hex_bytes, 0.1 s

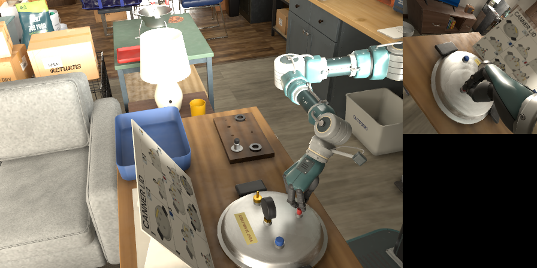R 226 753 731, -1 100 -2, -82 -2 -57, 0, tips 15 48 122, 26 49 125, 6 50 124, -10 43 56, -22 42 51. Base. Camera 829, -3 57 82, 100 6 0

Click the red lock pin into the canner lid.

80080A7CB800800800FFF800800800800800800800800800800800800800800800802801803
